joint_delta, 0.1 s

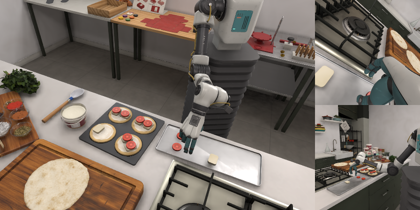R joints 29 6 80 -14 -78 31, 581 -331 65, 0 0 -100, 83 -55 0, 53, tips 15 13 125, 24 81 125, 7 81 125, -10 40 66, -21 39 59. Torso joints 449. Base. Camera 1139 -579 758, -76 12 -64, 11 99 6

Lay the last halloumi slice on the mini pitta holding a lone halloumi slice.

R534429446430517514499t500500500m500500500r500500500l500500500 B500500500
